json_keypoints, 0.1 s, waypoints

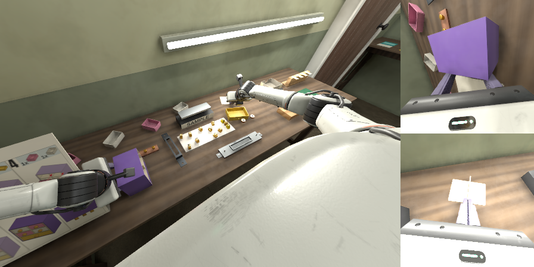R 621 -606 21, 58 -32 -75, -48 -87 0, 1. L 486 110 48, 52 -3 -85, -85 5 -52, 70. Base. Camera 135 -42 553, 54 -36 -76, -55 -84 0
{"right": {"points": [552.1, -567.5, 111.5, 626.4, -596.8, 21.3, 616.1, -615.5, 21.4]}, "left": {"points": [423.4, 112.6, 150.3, 447.7, 111.7, 24.5, 524.4, 107.4, 71.6]}, "base": [0.0, 0.0, 0.000]}

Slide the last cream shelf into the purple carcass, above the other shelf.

{"right": {"points": [551.5, -568.6, 131.5, 626.0, -597.3, 41.4, 616.5, -614.9, 41.3]}, "left": {"points": [423.5, 112.8, 150.4, 448.0, 111.9, 24.7, 524.2, 107.6, 71.5]}, "base": [-0.1, 0.1, 0.000]}
